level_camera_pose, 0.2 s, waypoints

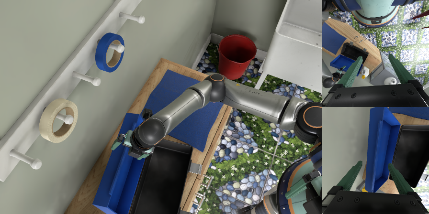R -114 919 375, -38 92 13, 89 40 -21, 80. L 263 593 110, 0 100 0, 33 0 -95, 80. Camera 1208, -1 86 51, 100 1 0
R471730344462592513589540479080 L566648278500600500533500405080

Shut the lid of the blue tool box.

R470731344463592509589539475080
